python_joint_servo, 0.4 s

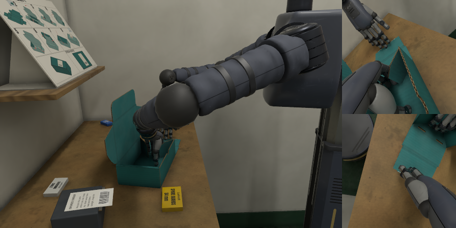R joints 57 33 -68 89 62 -93 -34, 510 -205 62, -6 -62 -78, 9 78 -63, 29, tips 55 104 74, 27 143 96, 4 153 103, -17 145 98, -39 121 88. L joints 70 39 -100 90 100 -37 -43, 499 83 17, 1 0 -100, -14 99 -1, 53, tips 16 -12 124, 21 -80 125, 4 -79 125, -12 -81 122, -27 -83 109. Torso joints 725. Base. Camera 174 928 487, 29 -91 -31, -96 -29 -4
right.servo_j([1.002, 0.582, -1.186, 1.548, 1.081, -1.625, -0.599])
right.gripper.move(0.029)
right.move_thumb(0.055, 0.104, 0.074)
right.move_index(0.027, 0.143, 0.096)
right.move_middle(0.004, 0.153, 0.103)
right.move_ring(-0.017, 0.145, 0.098)
right.move_little(-0.039, 0.121, 0.088)
left.servo_j([1.225, 0.673, -1.741, 1.567, 1.739, -0.642, -0.744])
left.gripper.move(0.053)
left.move_thumb(0.016, -0.012, 0.124)
left.move_index(0.021, -0.080, 0.125)
left.move_middle(0.004, -0.079, 0.125)
left.move_ring(-0.012, -0.081, 0.122)
left.move_little(-0.027, -0.083, 0.109)
torso.move(0.725)
base.move(0.000, 0.000, 0.000)

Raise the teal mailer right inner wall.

right.servo_j([1.032, 0.589, -1.187, 1.546, 1.094, -1.659, -0.650])
right.gripper.move(0.031)
right.move_middle(0.004, 0.157, 0.098)
right.move_little(-0.040, 0.123, 0.085)
left.servo_j([1.199, 0.659, -1.740, 1.534, 1.747, -0.637, -0.773])
left.gripper.move(0.051)
left.move_thumb(0.015, -0.015, 0.124)
left.move_index(0.020, -0.080, 0.125)
left.move_middle(0.004, -0.081, 0.126)
left.move_little(-0.027, -0.083, 0.108)
torso.move(0.723)
